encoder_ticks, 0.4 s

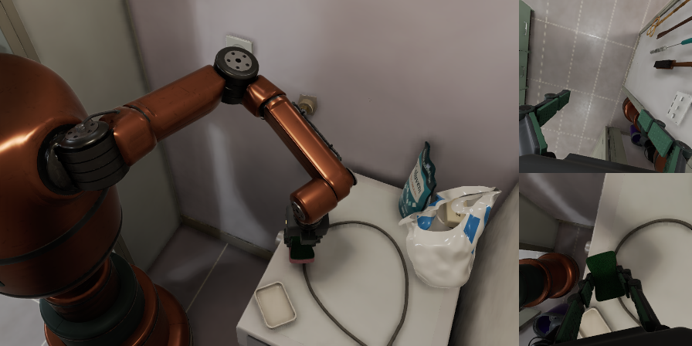R joints 83 26 124 106 -73 -87 33, 281 -589 921, 20 10 -97, 46 -89 0, 50. L joints 129 82 -129 46 120 -104 -20, 484 727 1352, 0 0 -100, 0 -100 0, 138. Torso joints 478. Camera -311 -763 1944, 57 28 -77, 44 -90 -1
2996,2342,3464,3253,1221,1058,2427,50,3514,2986,578,2570,3413,870,1816,138,478

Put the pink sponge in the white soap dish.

2938,2404,3465,3285,1205,1002,2221,49,3513,2985,578,2568,3413,870,1815,138,478
